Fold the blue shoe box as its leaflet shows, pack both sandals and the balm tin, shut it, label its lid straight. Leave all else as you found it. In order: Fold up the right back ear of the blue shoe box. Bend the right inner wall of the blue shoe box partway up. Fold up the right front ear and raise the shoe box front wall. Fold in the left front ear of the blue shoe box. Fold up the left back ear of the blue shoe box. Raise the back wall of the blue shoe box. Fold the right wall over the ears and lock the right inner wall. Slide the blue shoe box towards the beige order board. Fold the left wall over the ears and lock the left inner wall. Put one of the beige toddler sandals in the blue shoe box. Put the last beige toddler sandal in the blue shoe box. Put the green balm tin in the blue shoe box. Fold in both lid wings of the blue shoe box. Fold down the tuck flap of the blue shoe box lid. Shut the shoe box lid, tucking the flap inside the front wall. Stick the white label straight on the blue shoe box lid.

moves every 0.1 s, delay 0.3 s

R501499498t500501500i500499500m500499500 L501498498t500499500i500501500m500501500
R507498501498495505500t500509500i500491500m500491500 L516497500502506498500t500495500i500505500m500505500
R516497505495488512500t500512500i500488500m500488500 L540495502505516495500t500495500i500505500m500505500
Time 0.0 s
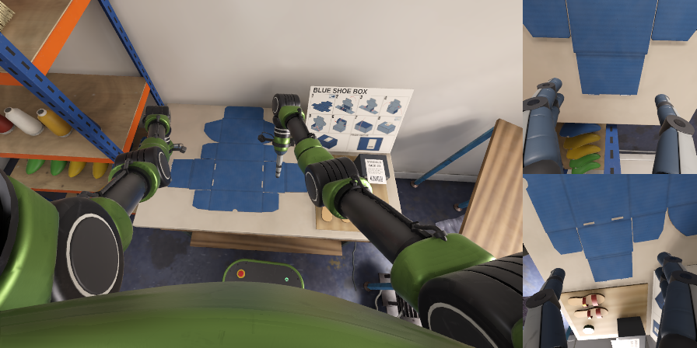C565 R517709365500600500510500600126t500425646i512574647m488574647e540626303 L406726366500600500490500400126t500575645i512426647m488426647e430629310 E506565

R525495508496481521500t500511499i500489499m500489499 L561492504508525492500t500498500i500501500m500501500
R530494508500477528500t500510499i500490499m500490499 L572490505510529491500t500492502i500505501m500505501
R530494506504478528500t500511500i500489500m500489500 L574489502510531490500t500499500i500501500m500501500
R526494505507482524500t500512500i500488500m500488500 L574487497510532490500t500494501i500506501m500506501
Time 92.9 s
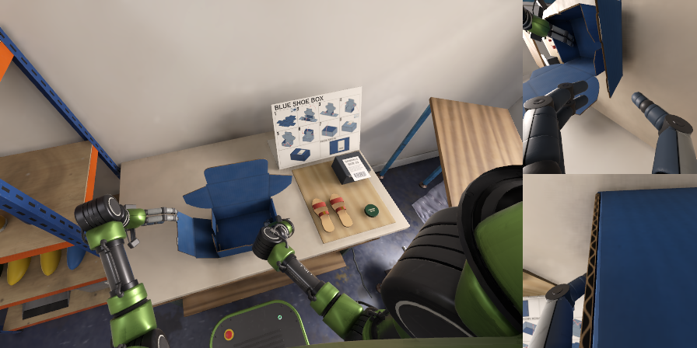C556 R512723342484583554404501471003t500486643i512508643m488506647e562655247 L420687328560572535423564501062t500540646i512461646m488461647e440656235 E484556

L514545501501501495500
L524531505
L528516505
L533496504501500499500
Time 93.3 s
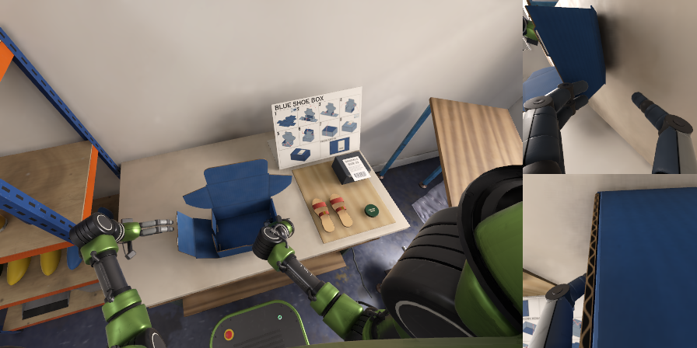C556 R513723342484583554404501471003t500486644i512508643m488506647e563655247 L415703326569563535432573505062t500540646i512461646m488461647e439655235 E484556

L540483502501501497500
L546477502501501496500
L550480502501501496500
L553487502501501496500m500499500
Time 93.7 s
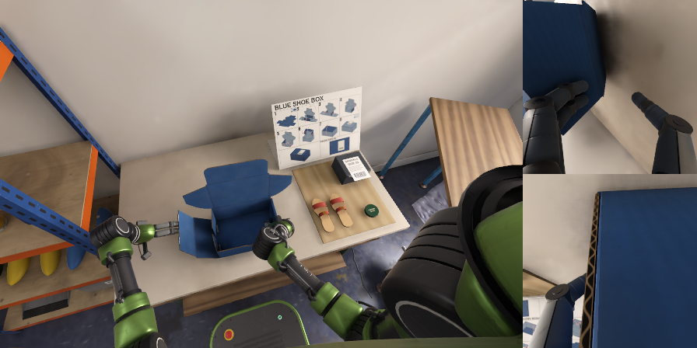C556 R512723342484583554404501471003t500486644i512508643m488506647e562655247 L425708328571561535433574506062t500540646i512461646m488461647e441656234 E484556

L554493502501502496500
L554500503503502496500
L551506503505501499500i500499501
L541509502507496511500
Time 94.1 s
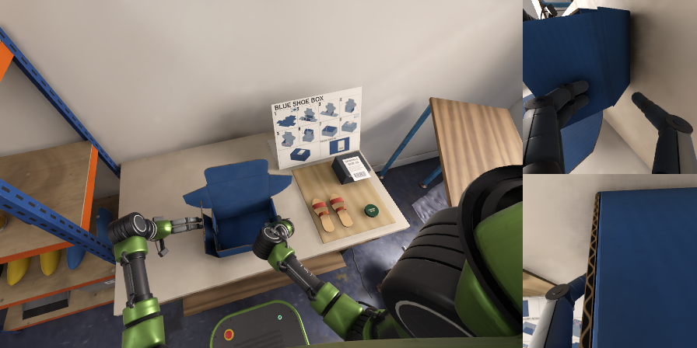C556 R512723342484583554404501471003t500486644i512508643m488506647e562655247 L441702329574558535436577507062t500540646i512462646m488461647e444656229 E484556

L528509501509491525500
L519508500510486535500
L514508500511484537500
L512510500510483535500
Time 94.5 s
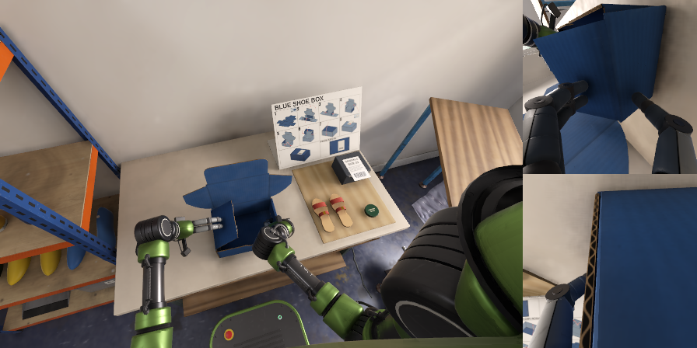C556 R513723342484583554404501471003t500486644i512508643m488506647e562655247 L457704330571559539433573510062t500540646i512461647m488461647e446656224 E484556

L509514500508484530500
L507519500505486524500
L505521499501488518500
L503517499500492512500
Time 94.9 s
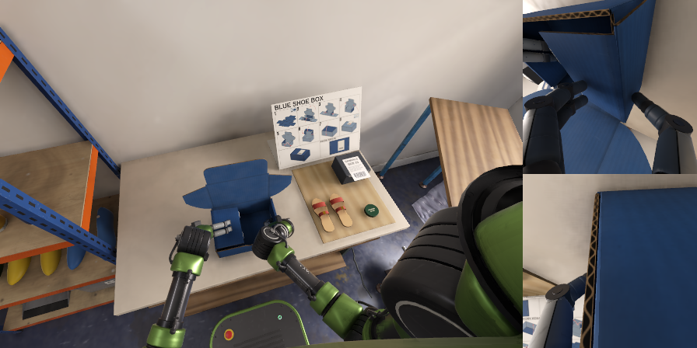C556 R512723342484583554404501471003t500486644i512508643m488506647e562655247 L461707331533576555408539502062t500540646i512460647m488461647e443655215 E484556

L501509500499496506500
Li500502500
L500501500
Li500502499
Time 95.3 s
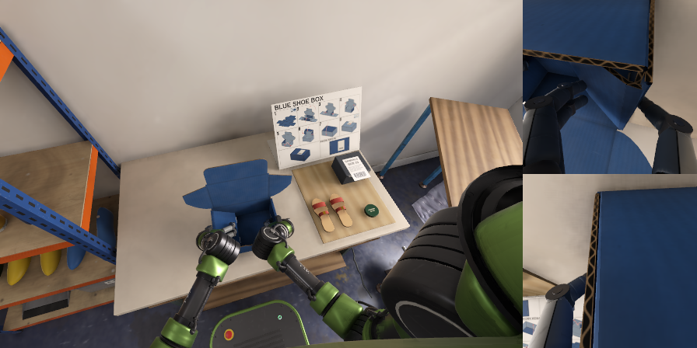C556 R512723342484583554404501471003t500486643i512508643m488506647e562655247 L462713331510579560402519490063t500540646i512460647m488461647e442656219 E484556

Lt500496500i500500499m500504500
L501502499501499502500t500495500m500505500
L502504498501497504500t500495500m500505500
L501505498501497505500t500499500i500500501m500505500
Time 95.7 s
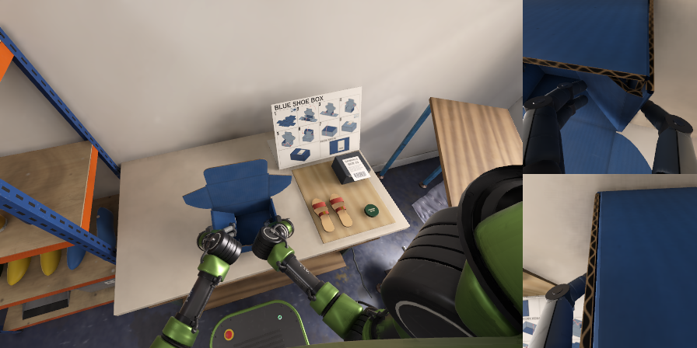C556 R512723342484583554404501471003t500486644i512508643m488506647e562655247 L462714331509580560402519490062t500540646i512460646m488461647e442656220 E484556

L500505498500497504500m500505500
L498505499499498504500m500505500
L498504500499498503500m500505500
L497505500499498504500m500505500
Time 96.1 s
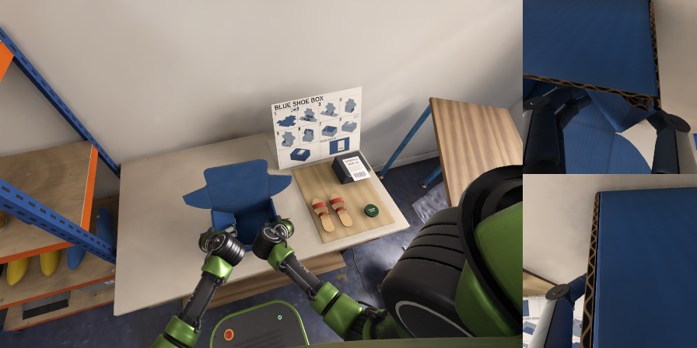C556 R512723342484583554404501471003t500486644i512508643m488506647e562655247 L462715330504580561402515487057t500537646i512459646m488467647e442656221 E484556

L497504500499498503500i500501500m500501500
L497504499499498503500t500493499i500505500m500504499
L497504500500497503500
L497504500500497504500t500494499i500505500m500505499
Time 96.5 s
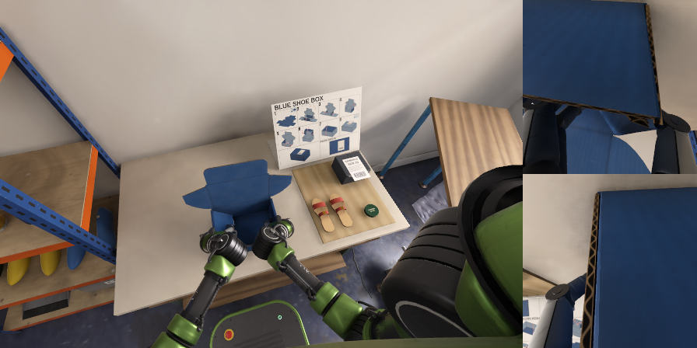C556 R512723342484583554404501471003t500486644i512508643m488506647e562655247 L461716330500580560402511485055t500537646i512458647m488471647e443656222 E484556

L497503500500497504500t500496499i500505499m500506499
L497502500499498503500t500496499i500505499m500506499
L497501499499498503500m500506500
L497501499t500497500i500504500m500506500
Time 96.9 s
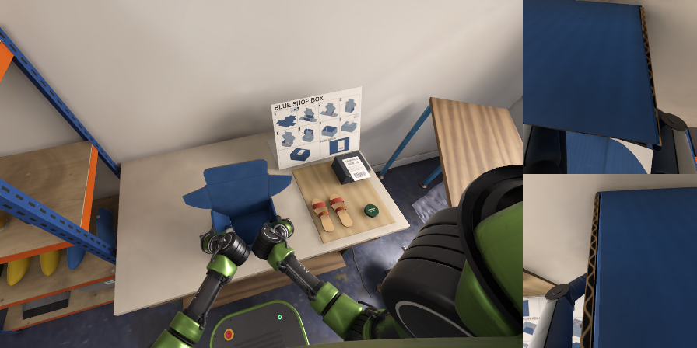C556 R512723342484583554404501471003t500486644i512508643m488506647e562655247 L460718330495580559402507482046t500530645i512462647m488472646e443656224 E484556

L497500499t500497500i500504500m500507499
L496500499t500496500i500505500m500508499
L496500499t500495499i500505499m500509498
L496500499t500494499i500506499m500510498
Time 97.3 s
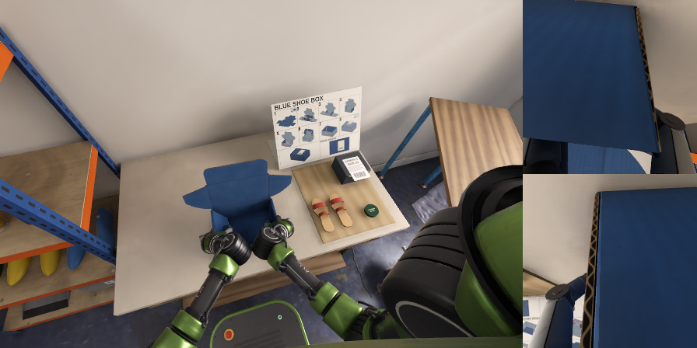C556 R512723342484583554404501471003t500486643i512508643m488506647e562655247 L459718330491581558402504480039t500526644i512466646m488475647e444656225 E484556

L496500499500499501500t500494499i500506500m500511498
L496500499t500494499i500506500m500511498
L497500499t500494498i500506499m500512497
L497500499t500493498i500506498m500513496
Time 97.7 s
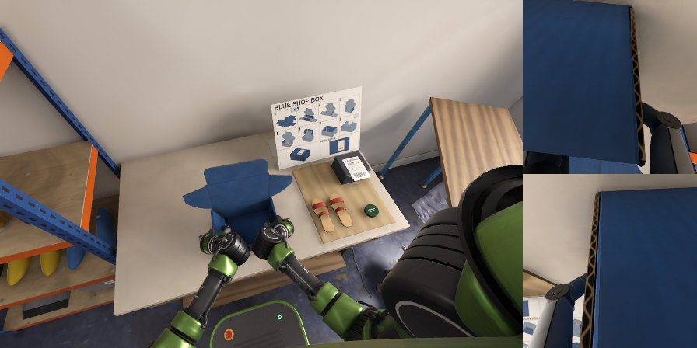C556 R512723342484583554404501471003t500486643i512508643m488506647e562655247 L458718330491581558402504480028t500520643i512472645m488478646e444656224 E484556

L497500498t500493498i500507498m500514496
Li500507499m500515496
Lt500493498i500508498m500516495
Li500509498m500517495
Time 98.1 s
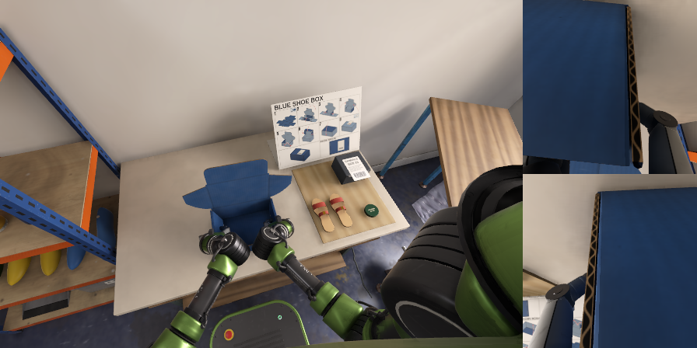C556 R512723342484583554404500471003t500486643i512508643m488506647e562655247 L457718329490581558402503479021t500516642i512476645m488480647e444656224 E484556

Lt500492497i500510498m500518494
Lt500491497
Lt500490496i500511497m500519493
Lm500520493
Lt500489495i500512496
Lt500488495m500521492
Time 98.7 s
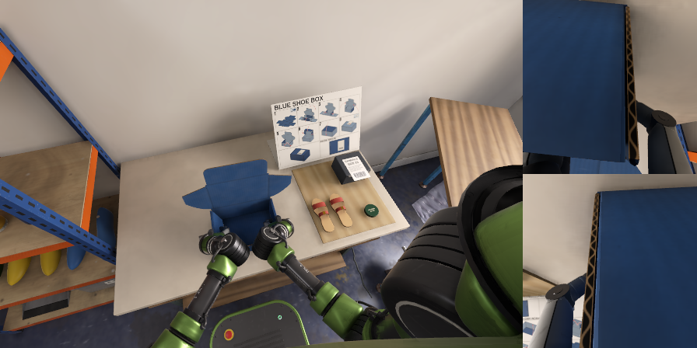C556 R512723342484583554404500471003t500486643i512508643m488506647e562655247 L457718329490581558402503479019t500515643i512476646m488480647e443656224 E484556

Li500513496
Lt500487494m500522492
Lt500486494i500514496
L500499500500500499500t500485493m500523491
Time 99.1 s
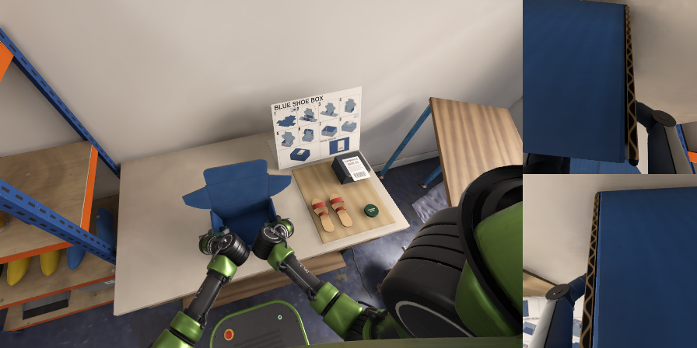C556 R512723342484583554404500471003t500486643i512508643m488506647e562655247 L457718329490581558402503479019t500515643i512477646m488481647e443656224 E484556

L501499500500502497500i500515495m500524490
L501499500501504495500
L500500499501505493500
L499500499502507491500t500484492i500512496m500521491
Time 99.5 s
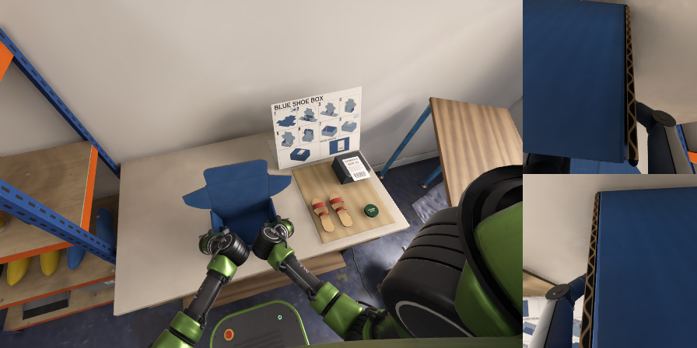C556 R512723342484583554404500471003t500486643i512508643m488506647e562655247 L457718329491581558402504479018t500514643i512477646m488481647e443656224 E484556

L499500499503508489500t500482492i500512496m500522491
L500500500503508489500
L500499500503507489500
L501499500502506491500
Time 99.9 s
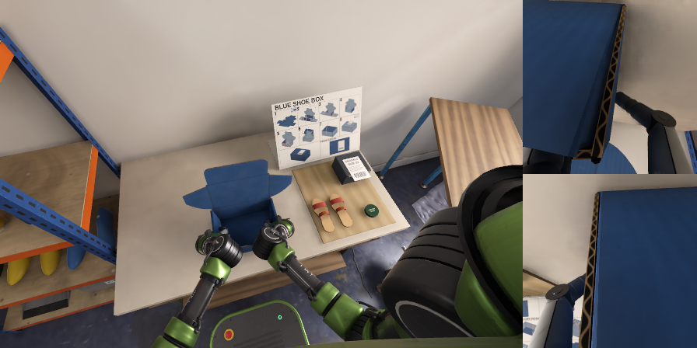C556 R512723342484583554404500471003t500486643i512508643m488506647e562655247 L457719329501580560402512486012t500513642i512483644m488486646e443656221 E484556

L502499500502505493500t500484493i500504499m500517492
Lt500484493i500504499m500518492
hold
hold
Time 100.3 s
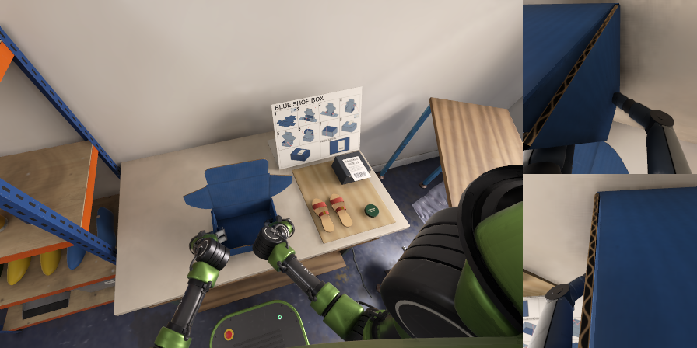C556 R513723342484583554404500471003t500486643i512508643m488506647e563655247 L457719329515578561403524494004t500510641i512488643m488490645e442655215 E484556

hold
L503501500499496505500t500488495i500501500m500514493
L504502500497492512500t500490497i500498501m500512494
L504503500496488517500t500493498i500497501m500511495
L504504500496487518500t500494499i500496502m500510496
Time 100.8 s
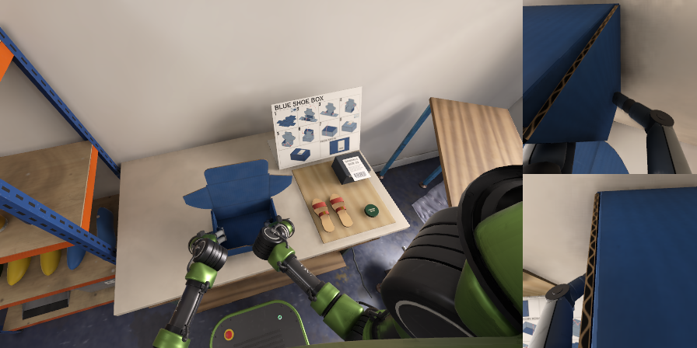C556 R513723342484583554404500471003t500486643i512508643m488506647e562654247 L457719329517577561403525495004t500511641i512488643m488491646e442655214 E484556

L504508500497489514500t500495499i500501500m500509496
L503513500t500495499i500501500
L502517500499497504500i500501499m500508497
L501518500499498502500m500506498
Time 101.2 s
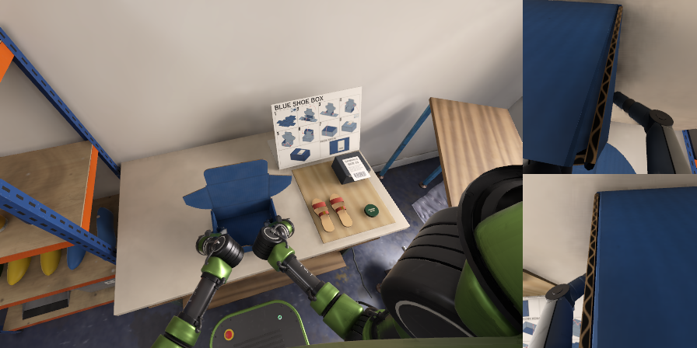C556 R512723342484583554404501471003t500486643i512508643m488506647e562655247 L457719329494581559402506481007t500511642i512485645m488490646e443656221 E484556

L501516500i500499500
L500517500t500495498m500507498
L500517500
hold
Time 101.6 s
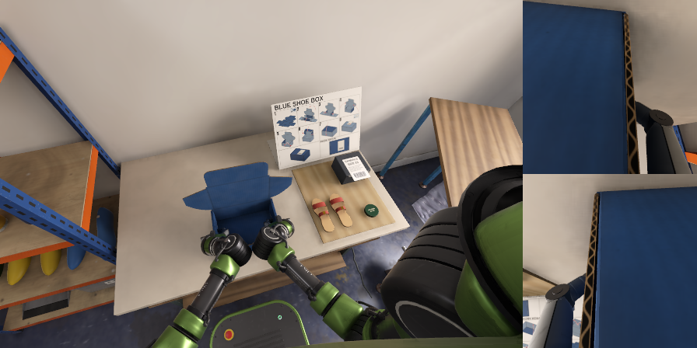C556 R512723342484583554404501471003t500486644i512508643m488506647e562655247 L457722330487581557403501477007t500512643i512486644m488490645e445656227 E484556

L500516500i500499500
L500516500503499502500
hold
L499515501
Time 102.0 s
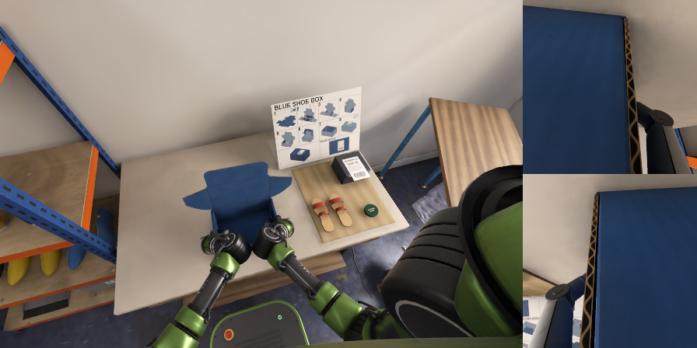C556 R512723343484583554404501471003t500486644i512508643m488506647e562655248 L457723330488583555403501477007t500513643i512486644m488491646e445656228 E484556

hold
Rt500516493i500493497m500484492 L499514501t500496498m500504498
R501503500503503501500t500505498i500498499m500494498 L499508500t500499499m500502499
R501500500503505501500t500499500i500501500m500501500 L500501499t500501500i500499500m500499500
R501496501t500498500i500502500m500502500 L500495499t500502500i500498500m500498500
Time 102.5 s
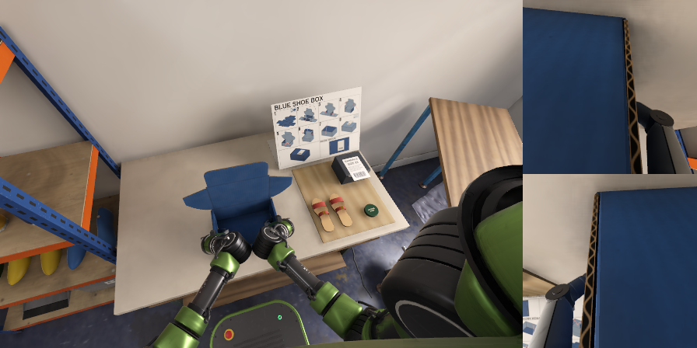C556 R512723343484583554404501471003t500486644i512508643m488506647e562655248 L457723330488583554403501477008t500513643i512485644m488491646e445656228 E484556

R501491501503503501500t500497500i500503500m500502500 L500491499t500503500i500496500m500497500
R501487500t500496500i500504500m500503499 L500487499t500504500i500495500m500496500
R501485499t500487501i500514502m500519499 L499486498503499501500t500513501i500486501m500482500
Rt500479502i500523503m500526499 L499489498t500513502i500488502m500482500
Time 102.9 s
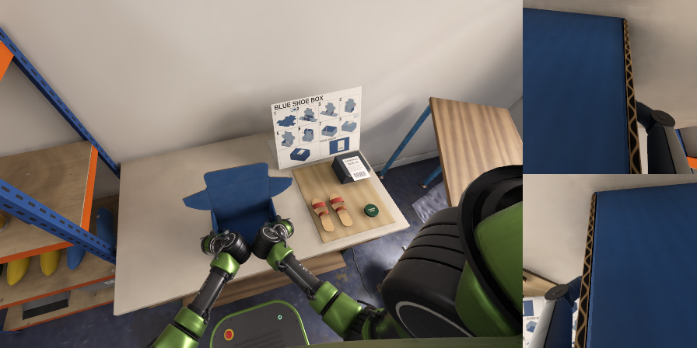C556 R512723342486583555403500474007t500485644i512509644m488509648e562655247 L457723329488583554403501477010t500514643i512484644m488490646e445656227 E484556

R500494499t500473501i500529502m500529499 Lt500510502i500493502m500487501
Rt500479500i500523501m500522499 Lt500505501i500497501
Rt500489500m500513500 Lm500498500
Lt500502500
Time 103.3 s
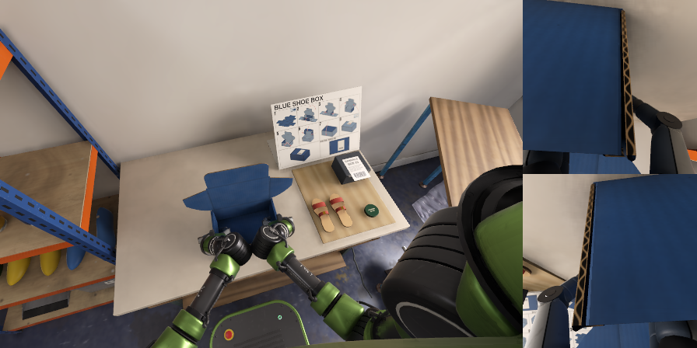C556 R513719342486581557403500476025t500476645i512518645m488519647e563654246 L457719328486581557403500476028t500523644i512475645m488479646e444656225 E484556

Ri500503500 L500499499
R500495499e500495499 L500495499e500495501
R500487499e500486499 L500487499e500487501
R500478499e500478499 L500478499e500478500
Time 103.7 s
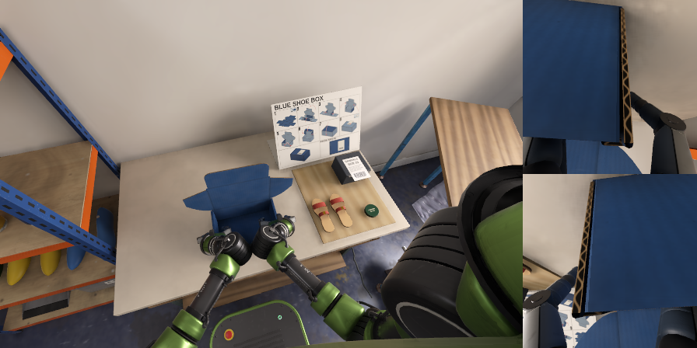C556 R513718342486581557403500476075t500453646i512544647m488545647e563654246 L457718328486581557403500476043t500530645i512470646m488470647e444656225 E484556

R500473499e500474499 L500473499e500474500
R500474499e500473500 L500474499e500473501
R500480499e500478500 L500480499e500478501
R500489499
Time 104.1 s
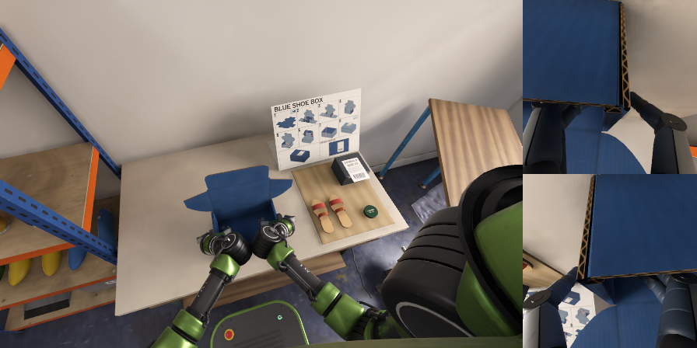C556 R513718342486581557403500476076t500453646i512546647m488545647e563654246 L457718328486581557403500476044t500531645i512470646m488470646e444656225 E484556

hold
hold
hold
L500499499
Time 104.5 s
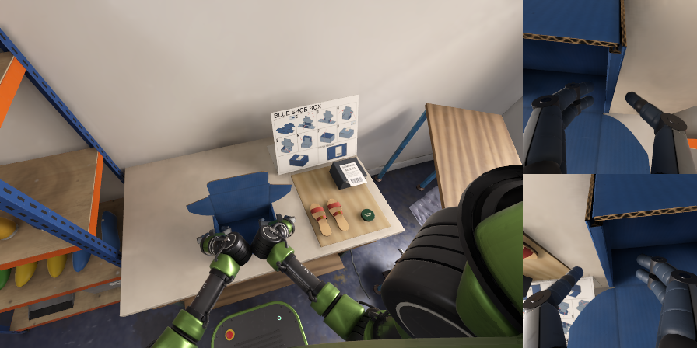C556 R513718342486581557403500476076t500453646i512546647m488545647e563654246 L457718328486581557403500476044t500531645i512470646m488470646e444656225 E484556

hold
R501497499 L499497499
R502490499500500501500 L497490498
R506481497498499502500 L493480495499501498500
R512469491492497505500 L485465487495505490500
R522464487487500507500 L476455481491509483500
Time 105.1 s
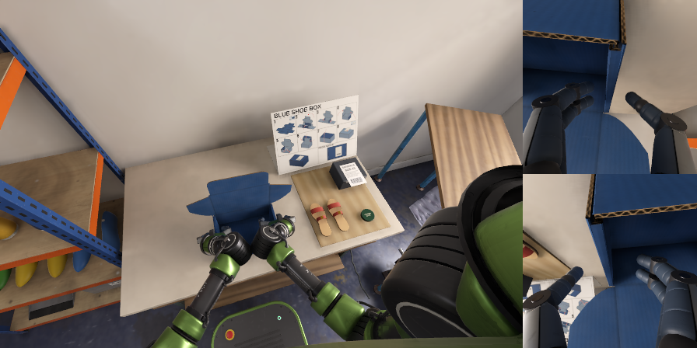C556 R513718342486581557403500476076t500453646i512546647m488545647e563654246 L457718328486581557403500476044t500531645i512470646m488470646e444656225 E484556

R539470491485516509500 L466452484492511479500
R554481500485534510500 L460457491495510479500
R565491510486548510500 L456462499497509480500
R567494519487553511500 L454465502498509481500
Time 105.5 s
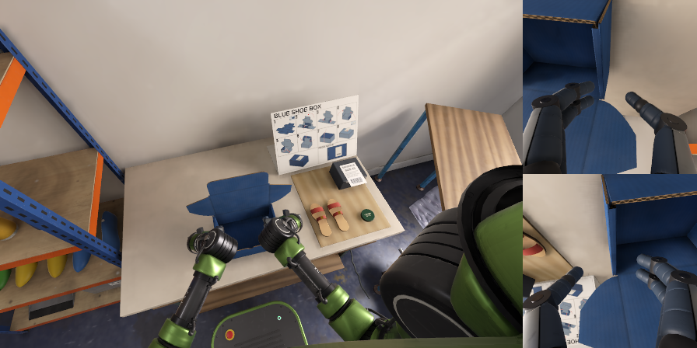C556 R518708339481585548403492475076t500453646i512546647m488545647e565653241 L452706324500586552402511482044t500531645i512470646m488470646e442656218 E484556

R566495528490554512500 L453466503498510481500
R563496534493553514500 L457469502498509483500
R559502536497552516500 L471478501499506489500
R551512534500550516500
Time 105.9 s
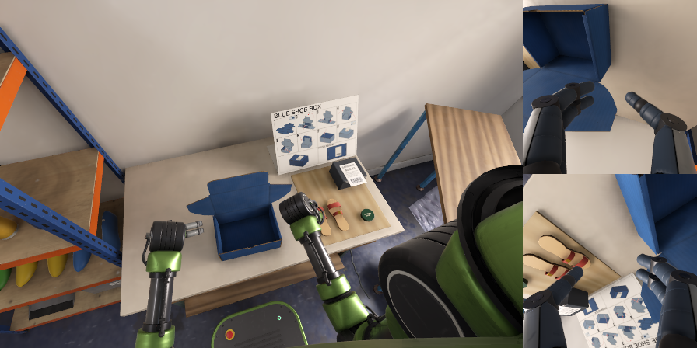C556 R539705343493591541406479529076t500453646i512546647m488545647e557654243 L438693323527584547406534492044t500531645i512470646m488470646e445655213 E484556

R535529524499545513500
R520538513497537510500 L501499498500500500500
R508531505497523506500
R502515501
